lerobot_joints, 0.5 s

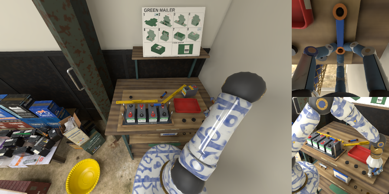R joints 38 36 -9 100 7 44 71, 398 -333 876, -1 1 -100, -51 -86 0, 17, tips 0 -16 146, 14 8 146, -14 9 146. Torso joints 526. Base. Camera 19 148 1549, 67 -2 -74, -4 -100 0
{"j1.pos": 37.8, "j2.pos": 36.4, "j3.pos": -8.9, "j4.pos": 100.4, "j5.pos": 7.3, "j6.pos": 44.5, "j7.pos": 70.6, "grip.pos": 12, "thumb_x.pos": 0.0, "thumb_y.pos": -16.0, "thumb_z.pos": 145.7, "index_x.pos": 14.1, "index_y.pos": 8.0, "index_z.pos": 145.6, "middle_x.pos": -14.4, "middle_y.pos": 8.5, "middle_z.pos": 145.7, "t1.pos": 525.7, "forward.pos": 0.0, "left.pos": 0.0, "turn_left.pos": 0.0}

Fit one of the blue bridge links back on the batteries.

{"j1.pos": 37.0, "j2.pos": 31.8, "j3.pos": -9.1, "j4.pos": 100.3, "j5.pos": 6.1, "j6.pos": 49.1, "j7.pos": 69.3, "grip.pos": 1, "thumb_x.pos": 0.0, "thumb_y.pos": -9.2, "thumb_z.pos": 142.6, "index_x.pos": 4.6, "index_y.pos": 3.0, "index_z.pos": 141.2, "middle_x.pos": -5.5, "middle_y.pos": 3.5, "middle_z.pos": 141.8, "t1.pos": 525.9, "forward.pos": 0.0, "left.pos": -0.1, "turn_left.pos": 0.0}
